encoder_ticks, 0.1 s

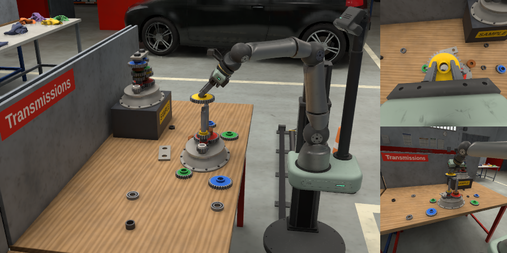R joints 92 3 39 86 -30 58 44, 277 -492 305, 1 -67 -74, -100 -1 0, 33. Torso joints 317. Camera 1920 -252 863, -91 -16 -39, -17 99 -2
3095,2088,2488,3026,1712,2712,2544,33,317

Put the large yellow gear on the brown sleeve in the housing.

3140,2025,2437,3088,1794,2667,2466,0,318
